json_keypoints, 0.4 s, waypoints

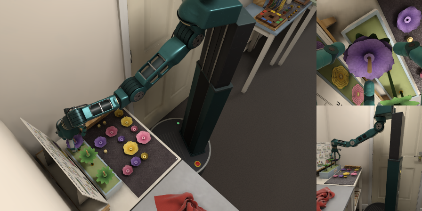R 675 123 166, 0 0 -100, -82 57 0, 81, tips 0 -49 152, 42 24 152, -42 24 152. Base. Camera 535 765 1249, -23 -53 -81, -94 34 5
{"arm": {"points": [675.3, 122.9, 286.4, 716.9, 94.5, 166.3, 633.7, 151.7, 166.4], "thumb": [0.0, -49.0, 152.5], "index": [42.3, 24.4, 152.3], "middle": [-42.0, 24.3, 152.1]}, "base": [0.0, 0.0, 0.000]}

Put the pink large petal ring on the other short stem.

{"arm": {"points": [619.9, 99.6, 308.6, 662.2, 72.7, 188.4, 577.1, 127.3, 188.8], "thumb": [0.0, -49.2, 152.5], "index": [43.4, 24.8, 152.3], "middle": [-42.1, 24.1, 152.1]}}
